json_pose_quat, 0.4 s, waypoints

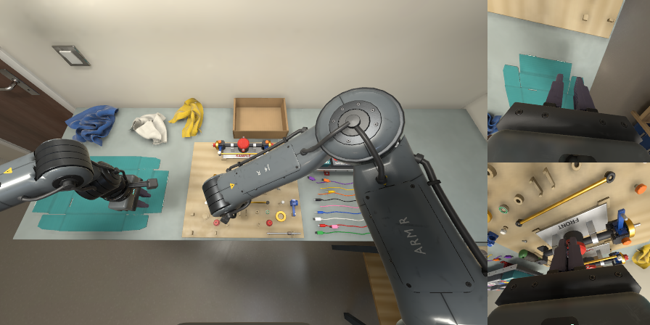R 410 6 103, 40 -12 -91, 26 96 -1, 8. L 348 331 172, 0 0 -100, -100 1 0, 23. Base. Head 0 66. Camera 219 0 769, 41 0 -91, 0 -100 0
{"right": {"position": [0.410, 0.006, 0.103], "rotation": [0.210, 0.130, 0.969, -0.031], "gripper": 0.008}, "left": {"position": [0.348, 0.331, 0.172], "rotation": [0.003, 0.705, -0.709, 0.000], "gripper": 0.023}, "base": [0.000, 0.000, 0.000], "head": [-0.002, 1.152]}

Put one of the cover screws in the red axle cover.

{"right": {"position": [0.411, 0.005, 0.100], "rotation": [0.209, 0.131, 0.969, -0.032], "gripper": 0.000}, "base": [0.000, 0.001, -0.001]}
